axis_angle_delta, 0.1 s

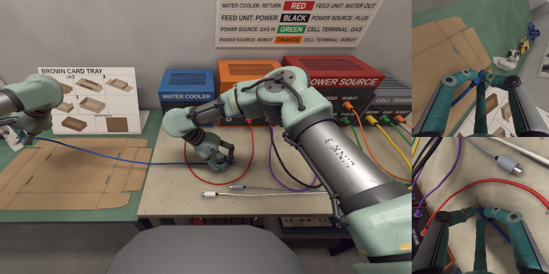R 491 -73 32, 4 -65 -76, -5 76 -65, 17, tips 0 -18 146, 14 8 145, -14 8 145. L 515 599 127, 0 71 -70, 0 70 71, 10, tips 0 10 145, 13 -6 146, -13 -6 146. Base. Head 0 45. Camera 108 3 529, 71 0 -71, 0 -100 0

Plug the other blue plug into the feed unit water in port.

right position: 0.3 -0.2 -1.6; rotation: 0.29 -0.74 0.61 0.5; gripper: 2.3; thumb: 0.0 -0.1 0.1; index: 0.3 0.2 0.1; middle: -0.3 0.2 0.1
left position: 0.0 0.0 0.0; gripper: 0.0; thumb: 0.0 0.0 0.0; index: -1.4 0.2 -0.7; middle: 1.5 0.2 -0.7
base: 0.0 0.0 0.0
